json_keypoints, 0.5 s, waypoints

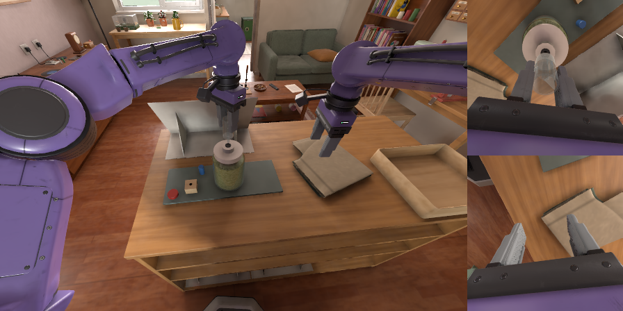R 517 -231 1100, 0 -1 -100, 100 5 0, 64. L 568 38 1122, 0 0 -100, 67 74 0, 33. Base. Head 2 46. Camera 131 3 1438, 70 3 -72, 4 -100 0
{"right": {"points": [517.8, -230.3, 1220.0, 475.4, -233.2, 1100.1, 559.6, -228.9, 1099.9]}, "left": {"points": [568.3, 38.3, 1242.5, 585.9, 57.9, 1122.5, 550.5, 18.4, 1122.5]}, "base": [0.0, 0.0, 0.000], "head": [0.040, 0.798]}

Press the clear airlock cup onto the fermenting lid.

{"right": {"points": [517.6, -230.3, 1220.1, 475.2, -233.2, 1100.2, 559.4, -228.9, 1100.0]}, "left": {"points": [567.6, 38.9, 1226.7, 574.2, 46.3, 1106.7, 560.9, 31.4, 1106.8]}, "head": [0.039, 0.798]}
